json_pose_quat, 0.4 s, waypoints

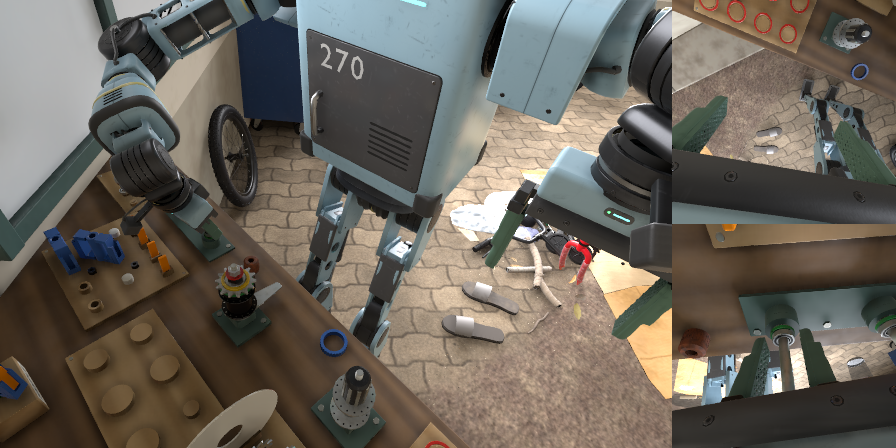R 325 -167 869, -40 -1 -91, 4 -100 -1, 32. L 307 380 1149, 0 0 -100, 0 -100 0, 110. Base. Camera 626 336 1427, -60 -40 -69, -62 78 8
{"right": {"position": [0.325, -0.167, 0.869], "rotation": [0.000, 0.978, 0.018, -0.207], "gripper": 0.032}, "left": {"position": [0.307, 0.380, 1.149], "rotation": [0.000, -1.000, -0.001, 0.000], "gripper": 0.110}, "base": [0.000, 0.000, 0.000]}

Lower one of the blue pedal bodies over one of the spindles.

{"right": {"position": [0.332, -0.167, 0.882], "rotation": [-0.001, 0.978, 0.018, -0.205], "gripper": 0.034}}
